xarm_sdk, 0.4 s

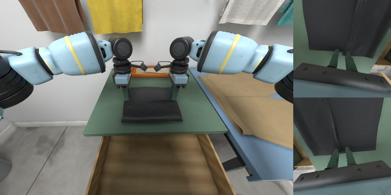R 578 -129 828, -16 0 -99, 99 2 -16, 22. L 577 91 830, -15 -1 -99, -99 0 15, 22. Base. Head 0 45. Camera 241 0 1154, 71 0 -71, 0 -100 0
right.set_servo_cartesian([577.7, -128.8, 828.1, -170.7, 0.1, 91.4])
right.set_gripper_position(171)
left.set_servo_cartesian([576.5, 91.3, 829.6, 171.5, -0.4, -89.8])
left.set_gripper_position(166)
base.move(0.0, 0.0, 0.0)
head.move(-0.1, 45.0)

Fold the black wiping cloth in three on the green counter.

right.set_servo_cartesian([613.8, -129.6, 838.1, -176.0, -0.3, 91.2])
right.set_gripper_position(210)
left.set_servo_cartesian([612.5, 92.8, 841.0, 176.8, -0.4, -89.9])
left.set_gripper_position(213)
base.move(-0.1, 0.0, 0.0)
head.move(-0.2, 44.9)
